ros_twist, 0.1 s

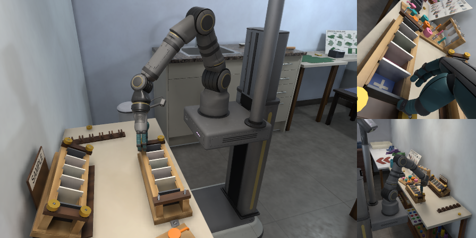R 417 193 88, 0 0 -100, 32 95 0, 38, tips 17 12 105, 20 63 105, 6 64 105. Base. Camera 505 902 540, -26 -86 -44, -96 29 1

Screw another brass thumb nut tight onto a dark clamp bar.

twist: {linear: {x: 0.057, y: -0.009, z: 0.064}, angular: {x: 0.00, y: 0.00, z: 0.00}}
gripper: {position: 0.033}
thumb: {thumb_x: 0.000, thumb_y: 0.000, thumb_z: 0.000}
index: {index_x: 0.000, index_y: 0.000, index_z: 0.000}
middle: {middle_x: 0.000, middle_y: 0.000, middle_z: 0.000}
cmd_vel: {linear: {x: 0.000, y: 0.000}, angular: {z: 0.00}}
